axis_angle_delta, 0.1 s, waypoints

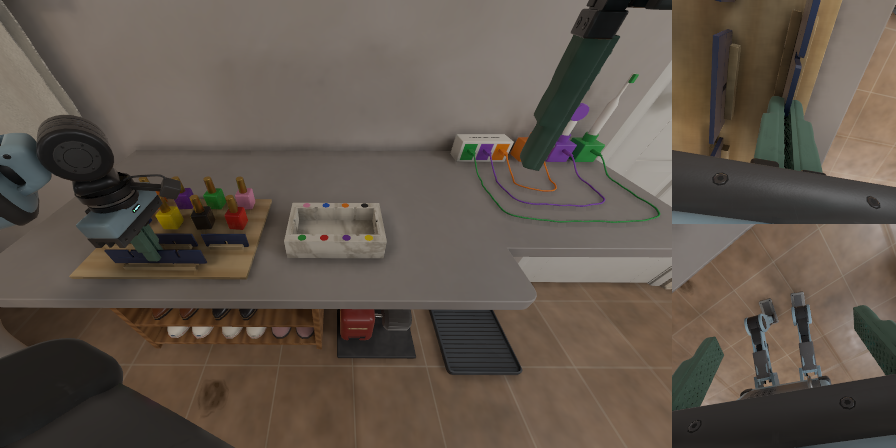R 422 -100 328, 0 0 -100, 0 -100 0, 110. L 391 463 49, 1 0 -100, -94 -35 -1, 3. Base. Camera 220 30 405, 69 27 -67, 36 -93 0

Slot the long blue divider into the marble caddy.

right position: 0.0 -0.1 0.0
left position: 0.7 -1.9 3.0; rotation: -0.42 0.91 -0.06 0.3; gripper: 0.0
base: 0.0 0.0 0.0
